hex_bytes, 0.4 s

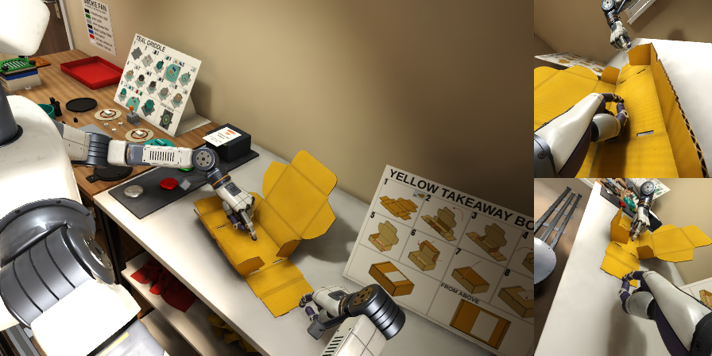R 164 749 498, -2 100 3, -37 -3 93, 0, tips 32 78 95, 29 110 121, 5 40 64, -10 38 59, -22 38 54. L -26 783 823, 21 96 -17, -75 27 61, 0, tips 33 -78 95, 29 -110 121, 5 -40 64, -10 -38 59, -22 -38 55. Base. Camera 1575, 4 59 81, 100 -6 0

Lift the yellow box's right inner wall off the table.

7EF7F38A795E7F27FBFFF800800800800800800800800800800800800800800800800800800800800800FFF800800800800800800800800800800800800800800800800800800
